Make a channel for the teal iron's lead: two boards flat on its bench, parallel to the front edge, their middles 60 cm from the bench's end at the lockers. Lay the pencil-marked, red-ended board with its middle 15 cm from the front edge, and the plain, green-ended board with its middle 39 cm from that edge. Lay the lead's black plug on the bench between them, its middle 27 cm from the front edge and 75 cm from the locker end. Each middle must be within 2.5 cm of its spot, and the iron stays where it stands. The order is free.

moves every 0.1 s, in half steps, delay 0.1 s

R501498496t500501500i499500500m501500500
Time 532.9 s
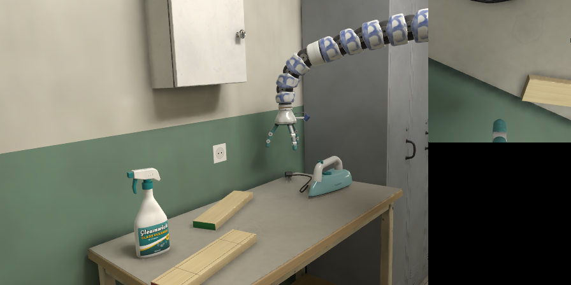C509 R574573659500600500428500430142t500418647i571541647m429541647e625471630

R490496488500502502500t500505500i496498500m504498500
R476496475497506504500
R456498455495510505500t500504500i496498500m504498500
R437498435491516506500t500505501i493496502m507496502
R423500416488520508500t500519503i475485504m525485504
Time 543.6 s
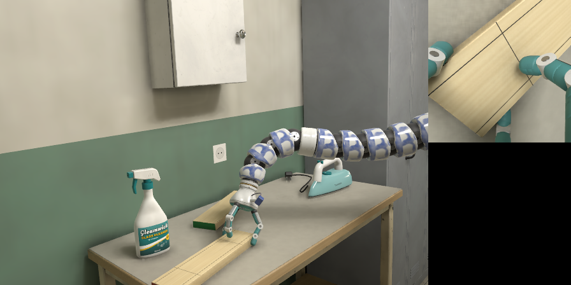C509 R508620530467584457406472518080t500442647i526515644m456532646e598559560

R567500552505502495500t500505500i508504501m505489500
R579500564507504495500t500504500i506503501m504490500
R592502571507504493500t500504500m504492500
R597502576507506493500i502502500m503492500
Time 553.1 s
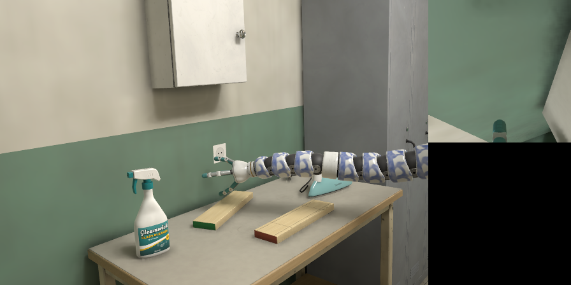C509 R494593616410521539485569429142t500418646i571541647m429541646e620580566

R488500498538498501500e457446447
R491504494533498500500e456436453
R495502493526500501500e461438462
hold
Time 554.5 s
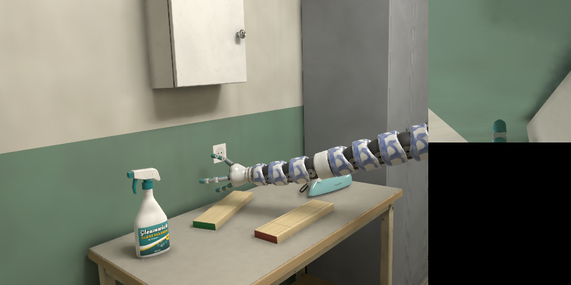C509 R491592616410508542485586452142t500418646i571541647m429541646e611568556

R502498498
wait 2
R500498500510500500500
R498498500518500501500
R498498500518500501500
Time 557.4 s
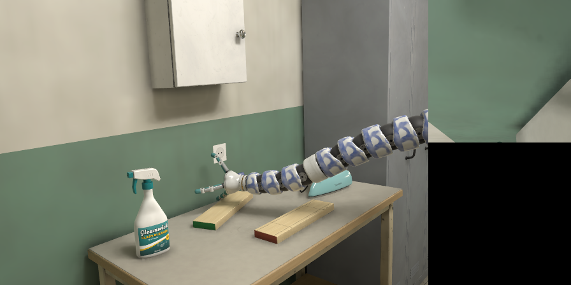C509 R485600619410503543484590460142t500391627i595554629m405554629e603568563

R538508491496500491500i502503497e524498470
R544506492492502486500i504505495e527484465
R544504494490502480500i506506493e531470467
R543502498487504475500i507507492e519440473
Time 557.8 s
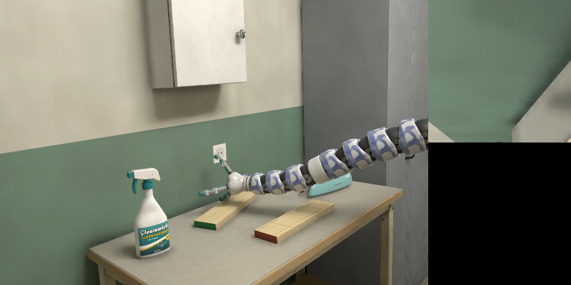C509 R490601618410507542488591459142t500391627i591551634m405554629e607568560

R540502502485504473500i508508491e507416485
R537504499485504473500i508508490e496402491
R531506498486504477500i506506492
R521504496489502482500
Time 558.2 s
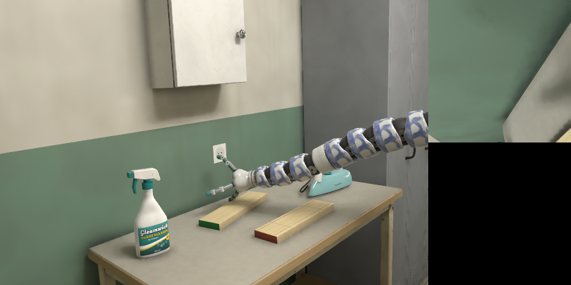C509 R496602618412522542500589454142t500391627i595554630m405554629e609557557

R513504496
hold
Ri503505495
R504500499
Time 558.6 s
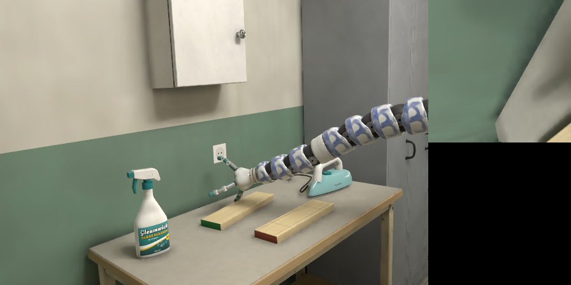C509 R498603617414530541507586450142t500391627i597556628m405554629e608549558

Ri502504495
hold
R502498498t500504503i498501500m504498503
R498480502t500512510i489494508m512493509
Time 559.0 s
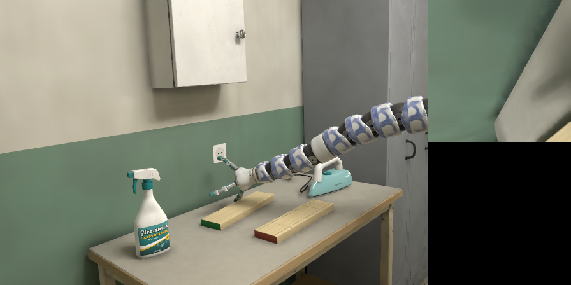C509 R498603618414531541507586450142t500391627i594554630m405554629e608548558

R495460503498502502500t500512510i489493508
R499444506492504500500t500512510i490493508m510494507
R507442505482506499500t500512508i491494507m510494507
R517460507470510496500t500512508i490494508m511494508
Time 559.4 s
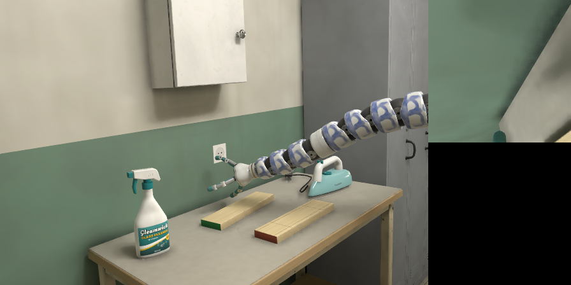C509 R498598618415532542506585448142t500405639i582548639m418547639e608544558

R527480509462514495500t500511506i490494507m510495507
R529498506456516494500t500501500i496498502m503499501
R532506502454518493500t500498499i497498502m502499501
R532508504455518491500t500500501i498499501m502499501
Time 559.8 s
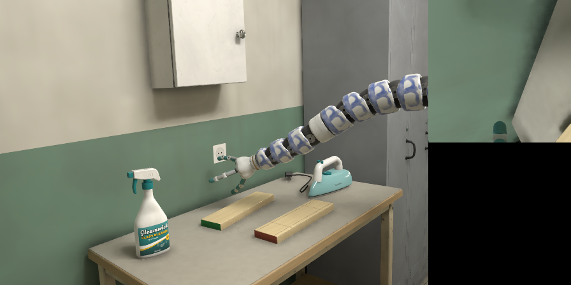C509 R502595619419542540504573431142t500415645i573542645m427542645e608530563

R530506504455520491500t500503502m502499502
R532510504455522491500t500504502i496497502m502498502
R532510504455522491500t500511503i487492505m511493504
R532510504457524490500t500502500i500500501m500499500
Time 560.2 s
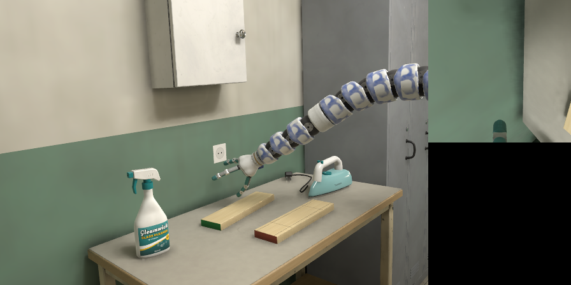C509 R507597620425555537497554416142t500417646i570540647m429541647e609522569

R532508504459526490500t500499500i503502499m498501499
R532510502460526488500e498486500
R532510502459528490500e496494499
R532510504460528488500e495506493
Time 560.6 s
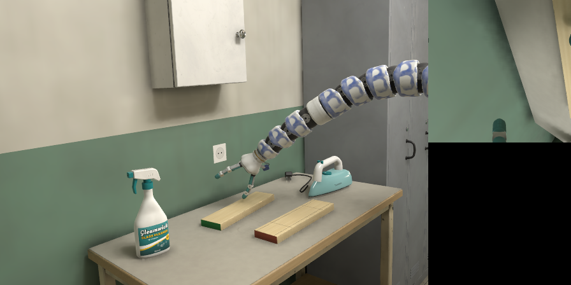C509 R512600621434567533487533407142t500418647i570540647m430540647e609517571

R531510506462530488500e494520487
R530510504463532489500e494532480
R528508501465532489500e494544480
R531510500466534487500e493552484
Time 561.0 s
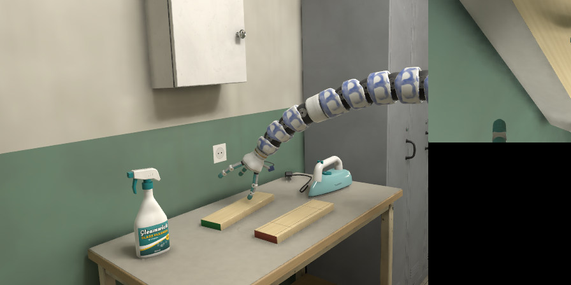C509 R517602622443577528472514405142t500418647i571541647m429540647e608519570

R529508499468534488500e490544500
R529510499468534486500
R529512499470536486500
R532510504471536484500
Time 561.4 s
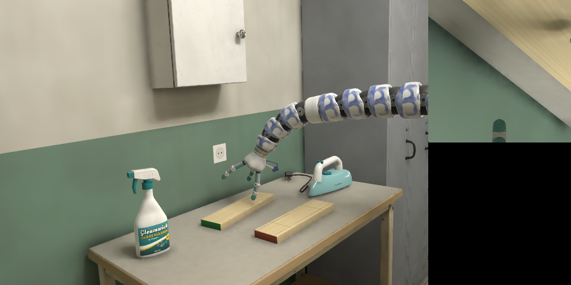C509 R522604622453586523456500410142t500418647i571541647m429541647e607525568

R534512503471538484500
R532510504472538484500
R532510504473540482500
R530510504475538483500
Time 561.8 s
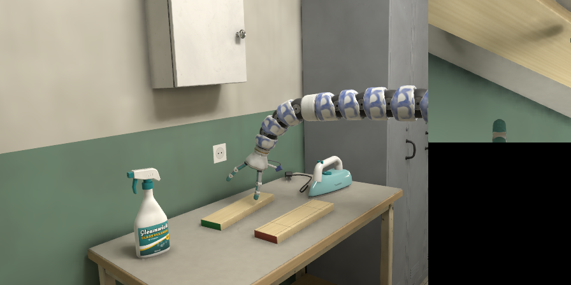C509 R527607623465592517438491422142t500418647i571541647m429541647e605526572

R532510504475540481500
R532512502477540481500
R530512502480540480500
R530514502481538480500
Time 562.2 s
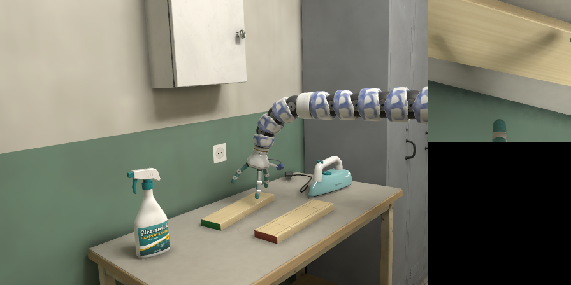C509 R532609623478597511421489440142t500418647i571541647m429540647e602526578

R528512501483536482500
R524510501485530485500
R518506501488524488500
R512502500491516492500
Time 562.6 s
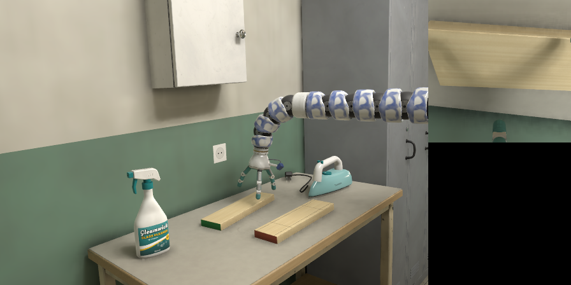C509 R536611623489599506410492457142t500418647i571541647m429541647e600526584

hold
hold
hold
hold
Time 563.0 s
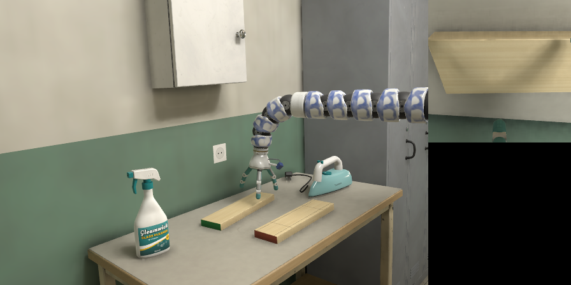C509 R537611623492600503408494462142t500418647i571541647m429541647e599526587

hold
R502498498
R502504498
R503516496
R501532496500502500500
R501544496
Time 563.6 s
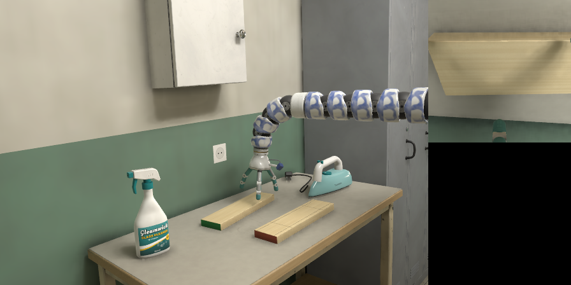C509 R538613623492600503408494462142t500418647i571541647m429541647e599526588

R502550498
R502546500
R500536498t500509500i492495500m508495500
R500522498t500512500i490494500m511494500
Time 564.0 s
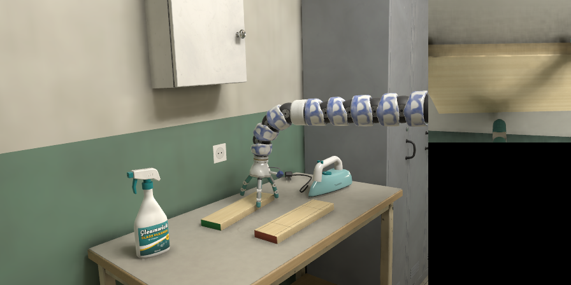C509 R538621623492600503407494463142t500418647i570541647m430540647e599532589

R502512498t500511499i491495499m510495499
R502506498t500508499i491495499m509495499
Rt500506500i491495500m499501500
Rt500505500i490495500
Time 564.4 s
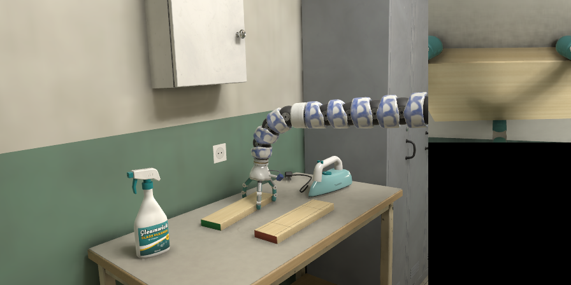C509 R537623623492600503407494463120t500432646i558533646m440535646e600535589

Rt500507500i495498500
R500500500t500494500i495498500
R502500500t500497501m506497502
R502502498t500505501i488494501m514492503
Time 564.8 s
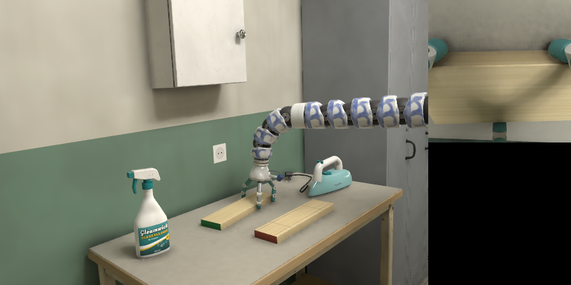C509 R537623623492600503407494463118t500433647i553530646m437537646e600535589

Rt500516501i480490500m523487503
Rt500516501i477489499m525486502
R504502501500502500500t500515500i478491498m526485501
R513502509500506500500
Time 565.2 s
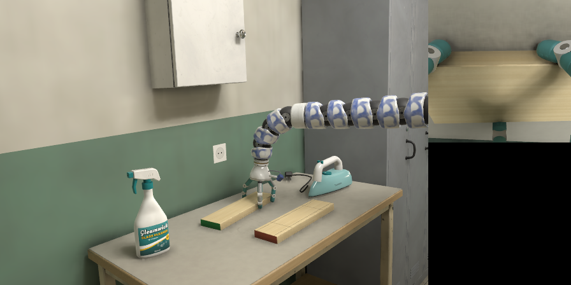C509 R538623623492600503407494463105t500439648i546520647m439535647e600535590

R525502519500512500500
R535502529500516500500i483499498
R542502537500520500500
R539502532500518500500t500508500i483501498m524480501
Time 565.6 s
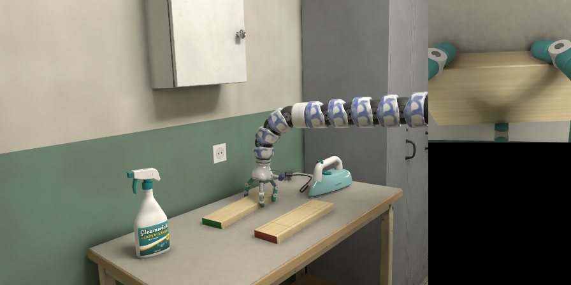C509 R541623626492600504405494468100t500444647i544516646m440538647e601534590

R530502524500516500500
R520502514i482503498
hold
Rt500505500i483505499m523481502
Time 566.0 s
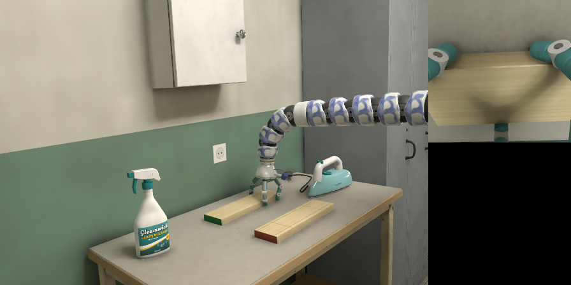C509 R545623630493600504403494475100t500445647i544516646m439538646e603533591

Rt500504500i485507499m522482502
Rt500503500i486508499m521483502
Rt500503500i487509500m520484502
Rt500502500i495501500m512490502
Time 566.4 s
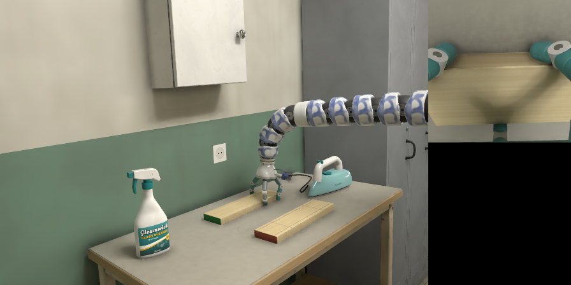C509 R545623630493600504403494475100t500445647i543517646m438537646e603533591

Rt500501500i499500500m503499501
Rt500498500i502500500m500501500
Rt500496500i504502500m498502500
Rt500490500i510507500m495503501
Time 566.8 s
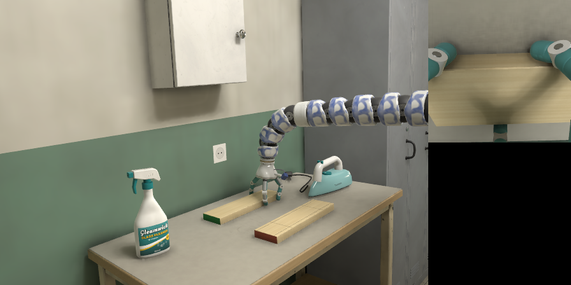C509 R545623630493600504403494476103t500444647i544516646m435539645e603533591

Rt500478499i525520499m485508495
Rt500477498i520519500m489505497
Rt500480496m496501499
R502498498t500490497i503505500m504497503
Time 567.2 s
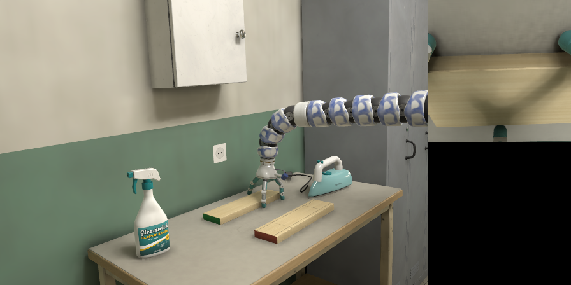C509 R545624630493600504403494476142t500422646i566535647m423545643e603533591

Ri500502500m508495504
R502490498t500504501m509495503
R502470498t500507502
R503448507502502500500t500507502
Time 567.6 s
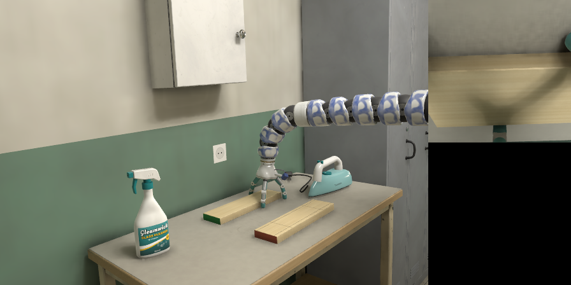C509 R545623630493600504403494476142t500418645i567538647m432540647e603533591

R507432526502506502500
R516432552504512503500t500510501i492496500m507496500
R530452587505520505500t500511501i490495500m509494500
R541472612505526507500t500510500i490495499m509495499
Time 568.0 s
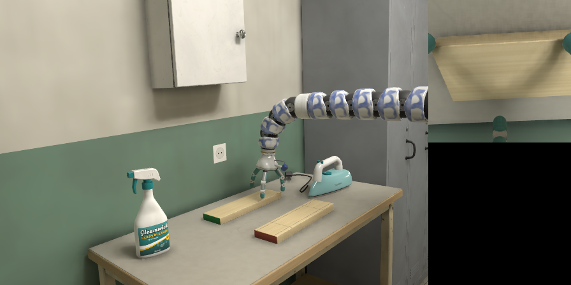C509 R546615634492600505403493478134t500425646i565537647m435538647e604527592

R550486628507528507500t500507500i491495500m509495500
R556492633506530509500t500505500i490494500m509495500
R558492631506530509500t500505500i489494500m510494500
R560492630506530509500t500506500i490494500m510494500
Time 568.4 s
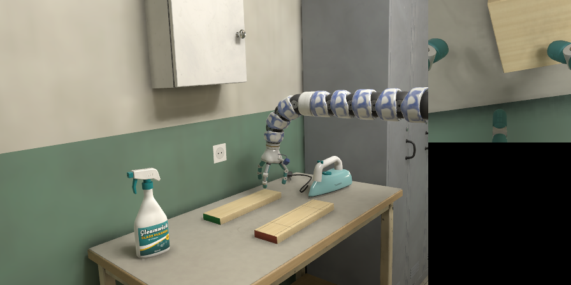C509 R553611653489599509401490492107t500437647i552530647m447531647e609527602

R563490628506528511500t500508500i490494500m510494500
R567490627506528511500t500508500i490494500m510494500
R571490626506530511500t500509500i496497500m505497500
R576492623506530511500t500508500i496497500m504497500
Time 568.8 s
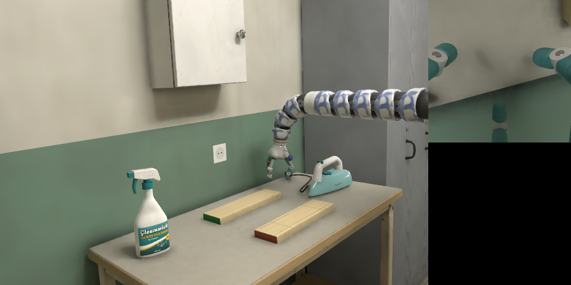C509 R564610676485598515402484510079t500447647i538522647m461523647e617528615

R578492621506528511500t500509500m503498500
R577492615504528511500t500502499i495497499m505497499
R575492606504526511500t500502500i499500500m502499500
R568492593504522511500t500503499i496498499m504498499
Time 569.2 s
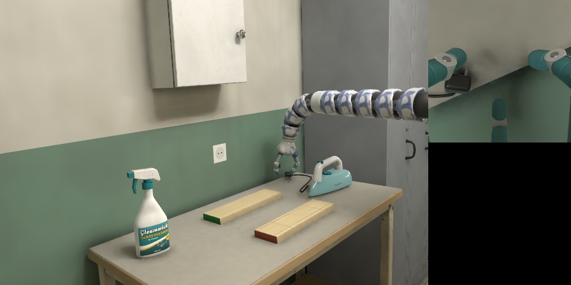C509 R574609694483597519405478523069t500455647i535520647m464520647e626528627

R559494575504518509500t500510499i490494498m510494498
R546494556503514507500t500501500i500501500m501500500
R528496532t500501501i504502501m497502501
hold
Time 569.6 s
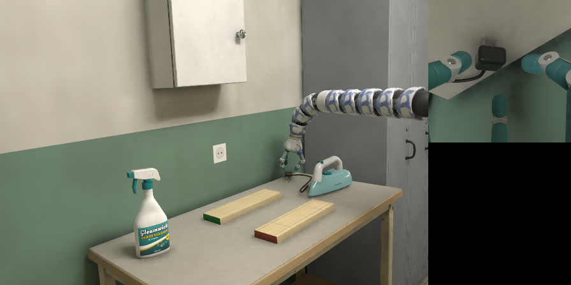C509 R584609707480595523410473533055t500460646i529517645m471517645e633528635

hold
Ri501501500
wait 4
R499498494
R497498493
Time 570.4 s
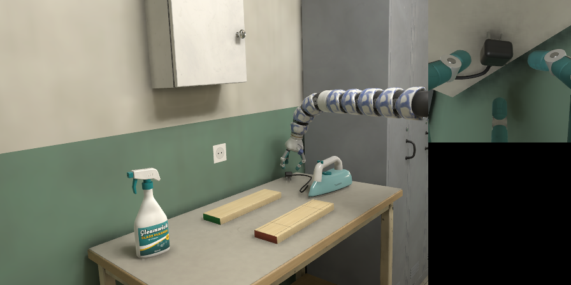C509 R586609709480595523410472535065t500459647i535520647m466520647e634528637

hold
hold
hold
R501498496500494498500t500501500
R501498496503486496500
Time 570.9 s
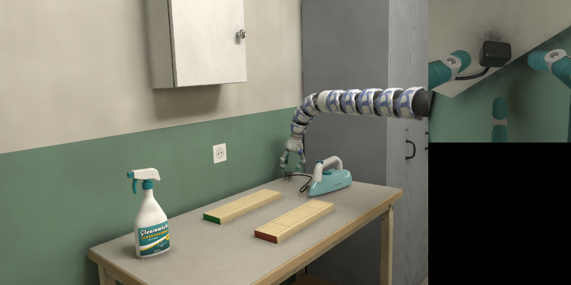C509 R585609709480595523410472535065t500459647i535520647m466520647e634528636

R501498494503476493500
R499498494504468491500
R499496494504460489500
R499496494506456489500
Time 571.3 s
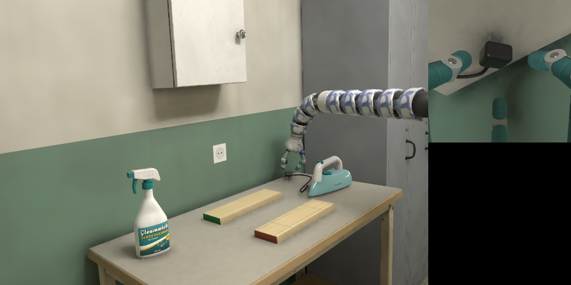C509 R586609709480595523406475525064t500460647i535520647m466520647e634529636

R501496494506456489500
R499498494506456489500
R499498494506456489500
R500500492505454487500e502510513
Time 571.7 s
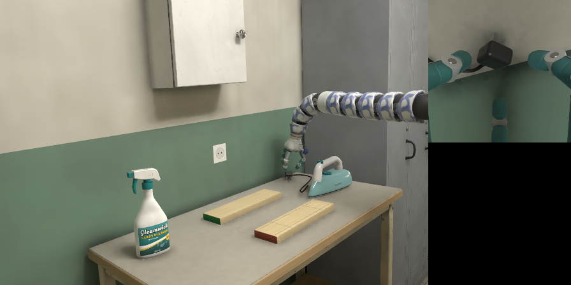C509 R585609708481596521402481501064t500460647i535520647m466520647e634531637

R502498492505454487500e502510513
R501500494505454487500e503510515
R499504494506456489500
R499512494506460489500
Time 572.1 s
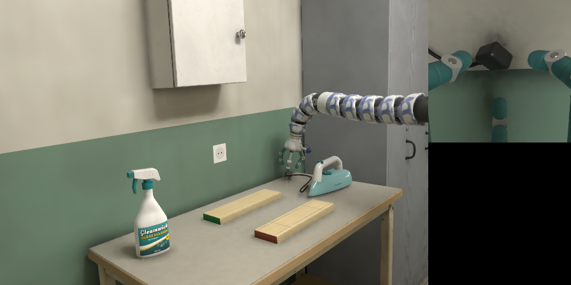C509 R585609707483597519403487479064t500460647i535520647m466520647e635533638

R498532498503472493500
R494552501
R495558503
R496552501
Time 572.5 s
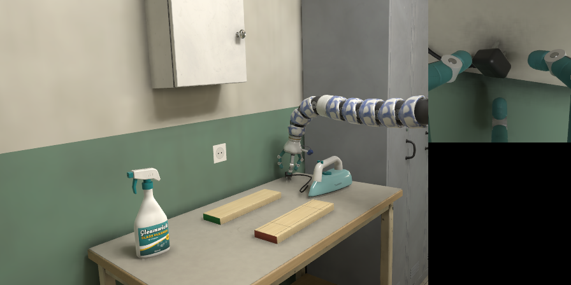C509 R585613707484597518409493459064t500460647i535520647m466520647e635536640

R498532500
hold
hold
Rt500505500i496497500m505497500
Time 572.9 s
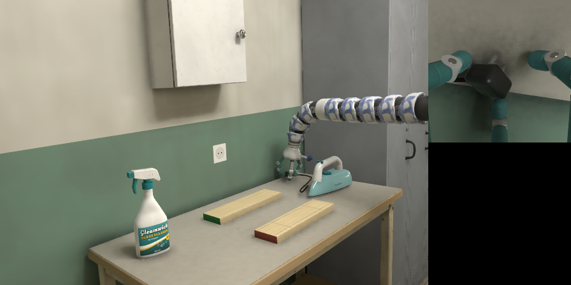C509 R584620708484597518410493458064t500460647i535520647m466520647e634537643

hold
Rt500505500i496497500
Rt500506500i496498500m505497500
Rt500505500i496498500m505497500
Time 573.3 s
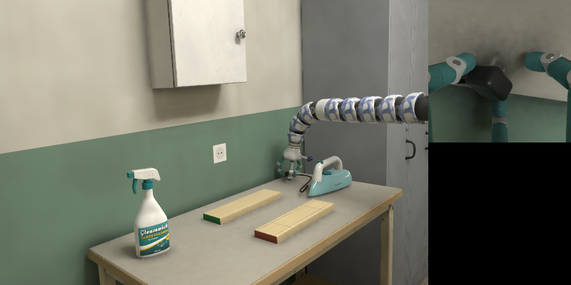C509 R584621708484597518409493458055t500465647i531518647m470517647e635537643

Rt500506500i496498500m505497500
Rt500506500i496498500m505497500
Rt500503500i496498500m505497500
Rt500500499i496498500m500500499
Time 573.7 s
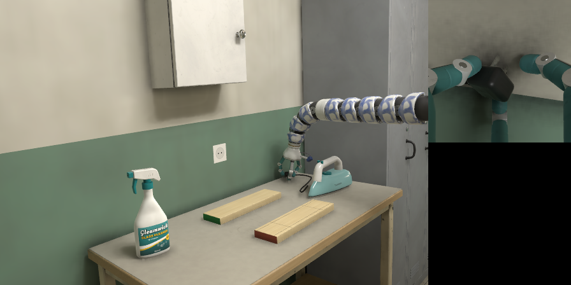C509 R584621708484597518409493458044t500471647i527515647m475515647e635537643

Ri496498500
Ri496498500
Ri496498500m500499500
Ri496498500
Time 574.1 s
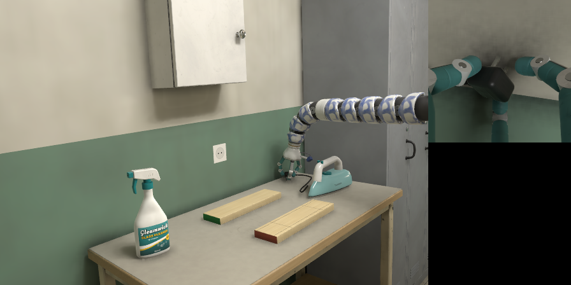C509 R584621708484597518409493458041t500471646i522513647m475515646e635537643

Ri496497500
Ri496497500
Rt500499500i496497500
Ri496498500
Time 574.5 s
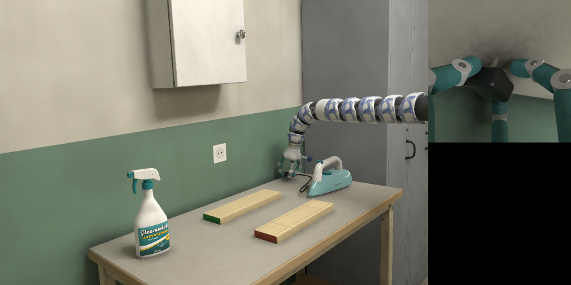C509 R584621708484597518409493458037t500471646i518510647m474515647e635537643

Ri495498500
Ri495498500
Ri495497500
Ri495497500
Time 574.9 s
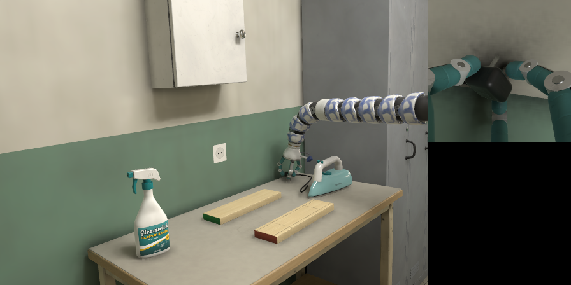C509 R584621708484597518409493458035t500469646i514508647m474515647e635537643

Ri495497499
Ri494497499
Rt500503499i496497497m504498498
Rt500506498i492496495m509495497
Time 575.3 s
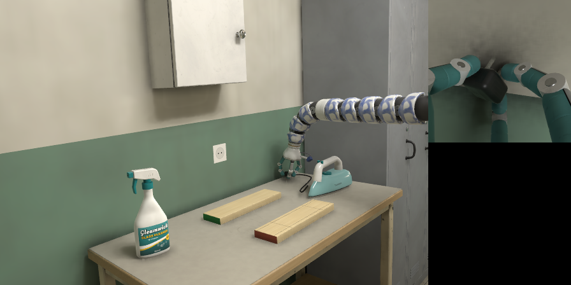C509 R584621708484597518409493458031t500469646i509505647m474515647e635537643

Rt500507498i493496495m509495497
R503494496t500507498i492496495m509495497
R503478494t500508498i491495495m510494497e496486497
R506458491m510493496e494478487
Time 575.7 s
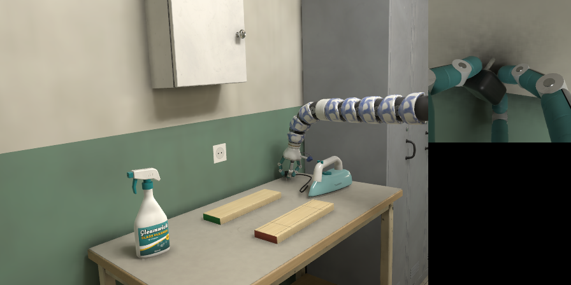C509 R584621708484597518409493458026t500471646i506503645m477514646e635537642

R508438489i492496495e496468481
R509432485i493497496
R508446489
Rt500509497i493497496m511491495
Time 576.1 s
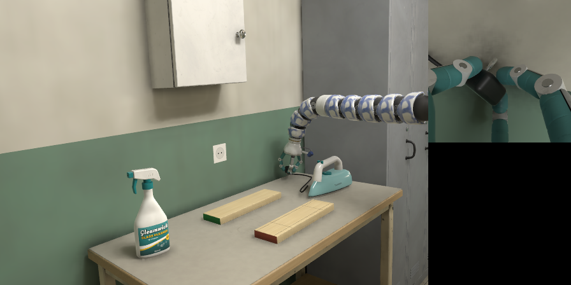C509 R585613707484597518409493458024t500472646i505502644m477514646e634533639

Rt500511496i492496495m513490494
Rt500512495i490495494m514489493
R500496498i491496494
R501496496i491496495
